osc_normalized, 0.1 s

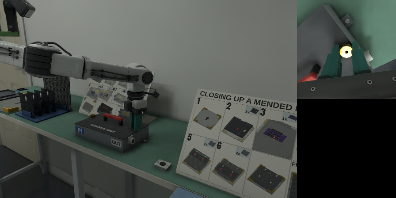R 862 -270 77, 0 0 -100, 9 -100 0, 23. Base. Camera 523 -1056 452, 43 86 -29, 89 -45 1

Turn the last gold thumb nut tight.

[0.000, 0.000, 0.000, 0.007, -0.001, -0.337, 1.00, 0.000, 0.000, 0.000]
